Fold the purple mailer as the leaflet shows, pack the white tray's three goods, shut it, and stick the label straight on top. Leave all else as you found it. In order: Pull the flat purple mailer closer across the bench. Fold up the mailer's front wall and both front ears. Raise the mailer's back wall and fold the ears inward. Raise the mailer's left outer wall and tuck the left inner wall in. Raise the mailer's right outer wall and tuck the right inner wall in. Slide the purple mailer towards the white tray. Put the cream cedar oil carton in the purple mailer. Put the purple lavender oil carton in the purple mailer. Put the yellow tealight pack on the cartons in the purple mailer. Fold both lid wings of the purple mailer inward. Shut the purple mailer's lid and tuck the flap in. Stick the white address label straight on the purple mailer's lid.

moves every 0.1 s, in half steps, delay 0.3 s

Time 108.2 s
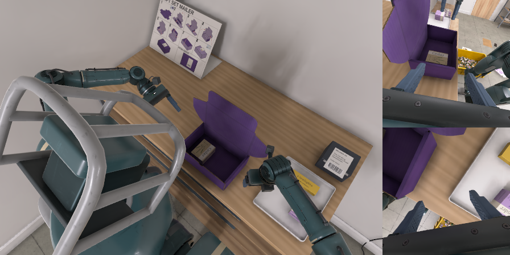C557 R562714325498599514599500514088e579651242 L475700392564550441432500427080e377650392

R617506459500444500500
R618508460499442499500e501492501
R611506464499444499500
R572502478500464500500
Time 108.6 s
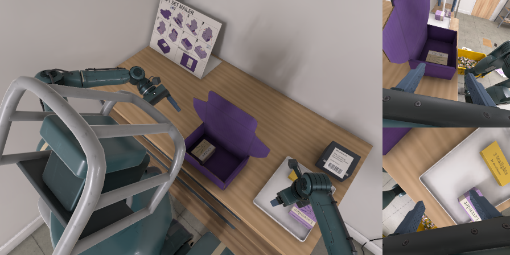C557 R585715313493599513587500549088e577650233 L475700393564550441432500427080e377650392

hold
hold
R499500501
R499506501
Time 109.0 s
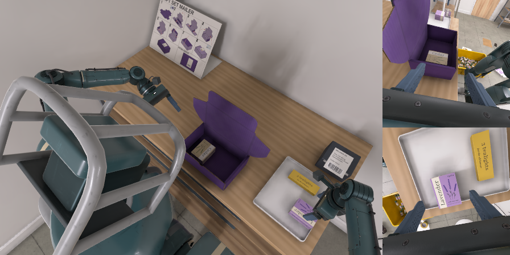C557 R603716307489599510568500573088e578649235 L475700393564550441432500427080e377650392

R493532504499498499500
R484560506499496499500
R488578505
R496578501
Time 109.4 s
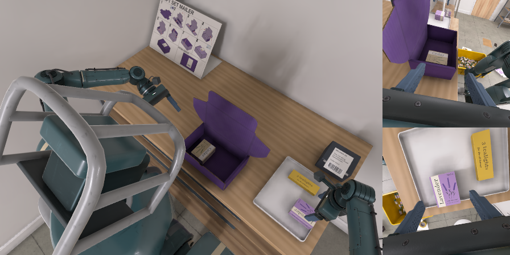C557 R603718308490599509568500574088e578650235 L475700393564550441432500427080e377650392

R499566499
R500550500
R500528500
R500510500
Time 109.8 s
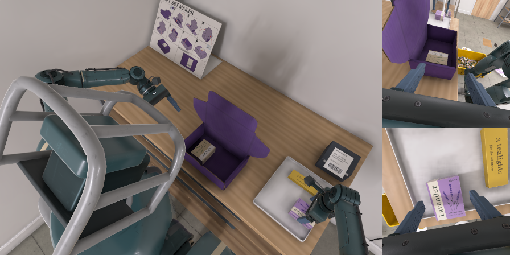C557 R601732308490599509567500574088e577656238 L475700393564550441432500427080e377650392

hold
R500500500500500500495
hold
hold
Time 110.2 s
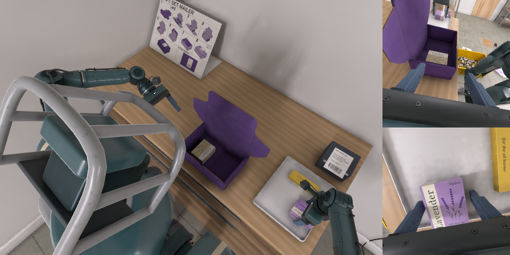C557 R601737308490599509567500574088e577657239 L475700393564550441432500427080e377650392

R500498500500500500495
hold
R500500500500500500495
hold
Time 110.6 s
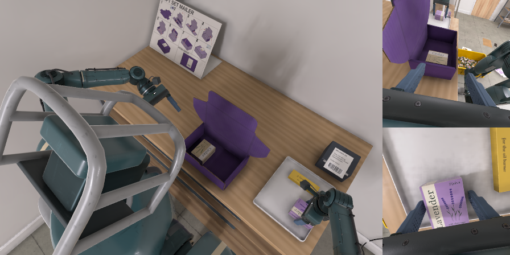C557 R601738308490599509567500574078e577657239 L475700393564550441432500427080e377650392

R500500500500500500495
hold
R500500500500500500495
hold
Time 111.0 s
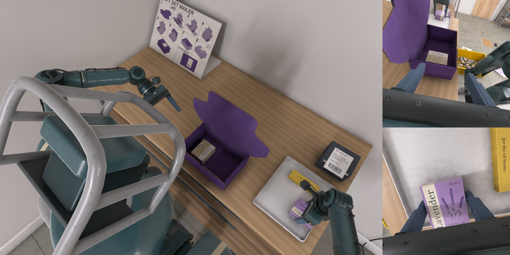C557 R601738308490599509567500574068e577657239 L475700393564550441432500427080e377650392

R500500500500500500495
hold
R500500500500500500495
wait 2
R500476500
R499450501
R493430504501508499500e504468483
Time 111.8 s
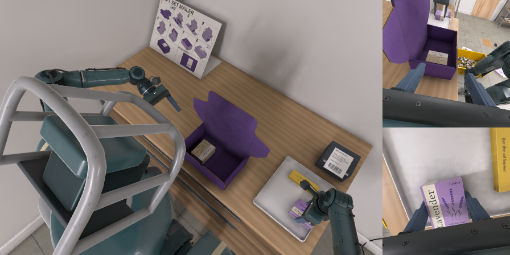C557 R601737308490599509567500574065e577657239 L475700393564550441432500427080e377650392

R483430505500518500500
R467448511501534501500
R451468517501546501500
R441480518500554500500
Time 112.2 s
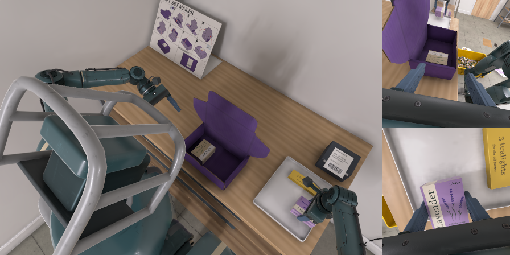C557 R600727309491599510570499572065e578652236 L475700393564550441432500427080e377650392

R440482520500556500500
R441482518500558500500
R441482518500558500500
R441482518501558501500e502492509
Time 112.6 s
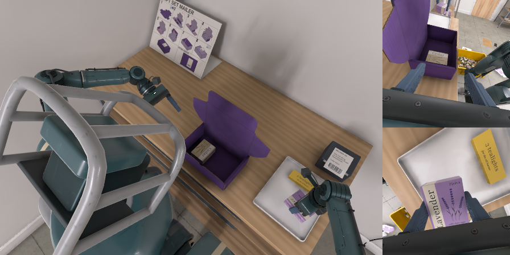C557 R588720312495599513592499540065e577651233 L475700393564550441432500427080e377650392

R440482520501556501500
R439482523499554501500
R438484527499552501500
R434488538500548500500
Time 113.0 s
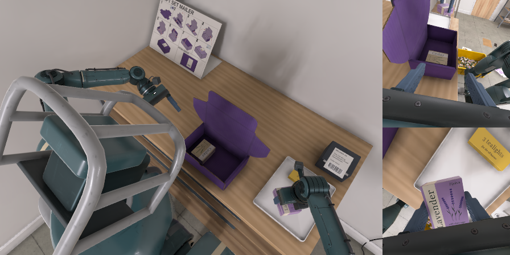C557 R577716316500599514600499505065e578650234 L475700393564550441432500427080e377650392

R428490549500544500500
R422494563500536500500
R419496574500530500500e496510603
R417500581501528501500e486510615
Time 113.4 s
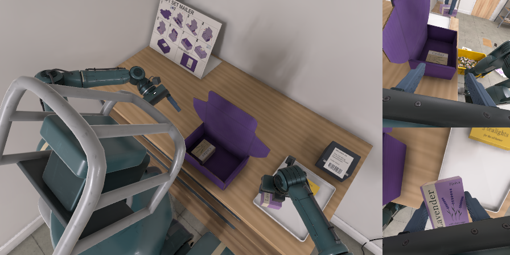C557 R564714322505599513595500470065e579651245 L475700392564550441432500427080e377650392

R417500584501526501500e476510619
R414500584500526500500
R415500582501524499500
R424510574501522499500
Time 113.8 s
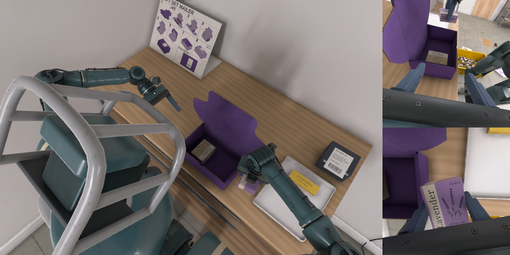C557 R544713340507599511585500447065e576654268 L475700393564550441432500427080e377650392

R438526559500518500500
R460552536501510501500
R482574516503504500500e479534516
R496584504e486538502
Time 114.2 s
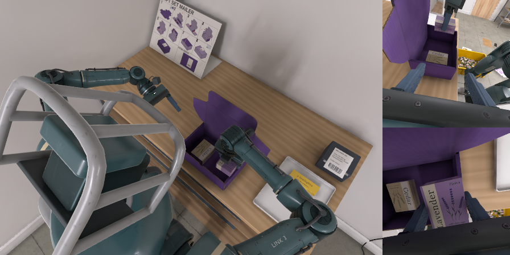C557 R529715356509599510575499434065e567658289 L475700393564550441432500427080e377650392

R500582500e487536498
R501566499
R501542499500500500514
R499520499
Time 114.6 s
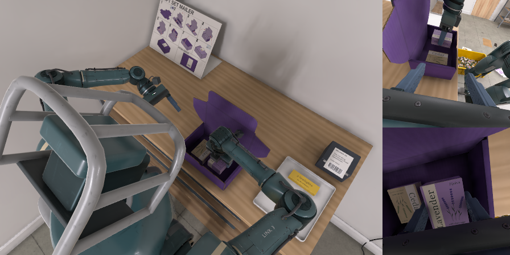C557 R526730358510599510574500433065e563666291 L475700393564550441432500427080e377650392

R500506500
hold
hold
hold
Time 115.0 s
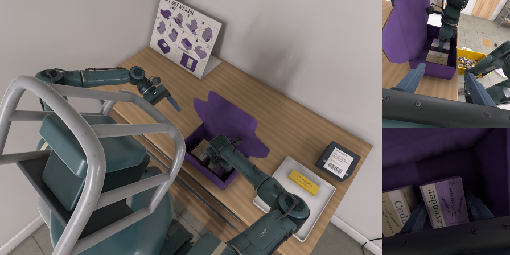C557 R526738358510599510574500433079e562668291 L475700393564550441432500427080e377650392

R500458500
R501416499500500500484
R509400495500496500500
R518414484497490500500e526448487
